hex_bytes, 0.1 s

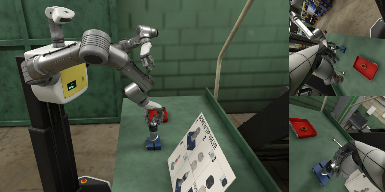R 32 641 1115, 0 100 0, 90 0 43, 36, tips 14 24 134, 26 75 136, 7 76 135, -11 43 71. L 32 448 1469, 45 89 -3, 31 -12 94, 53, tips 13 -16 134, 26 -85 136, 7 -85 135, -11 -44 71. Base. Camera 784, -1 40 92, 100 2 0

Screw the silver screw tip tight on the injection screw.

80580880B802802911D288017E080980080C8028008008008008008008008008008008008007BF800800800800800800800800800800800800800800800
